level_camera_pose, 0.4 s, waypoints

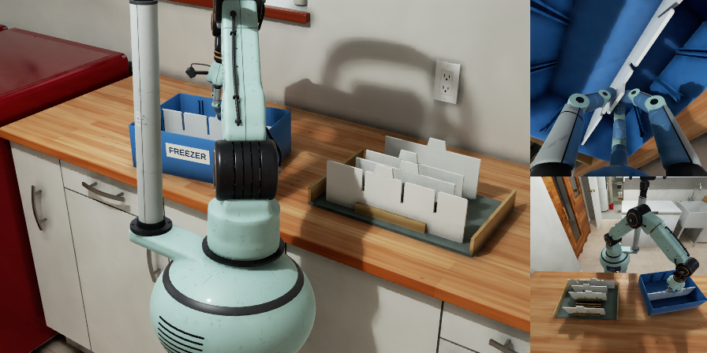R -130 753 1835, -8 100 -1, 41 4 91, 4, tips 0 -12 147, 6 6 146, -7 6 146. Base. Camera 882, -1 46 89, 100 2 0
R468688709492600499541504591004t500500500i500500500m500500500 B500500500

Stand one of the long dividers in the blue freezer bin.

R468678708492600499541504591047t500481499i521510501m479510500
